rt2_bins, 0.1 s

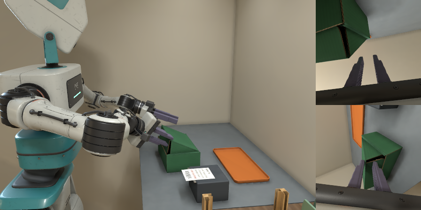R 483 24 137, 66 54 -53, -62 0 -78, 24. L 538 232 155, 93 -17 -32, 18 98 0, 28. Base. Camera 409 -970 542, 4 97 -25, 100 -4 -2

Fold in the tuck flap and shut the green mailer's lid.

0 129 110 124 129 118 126 208 126 114 128 131 144 121 199 128 128 128
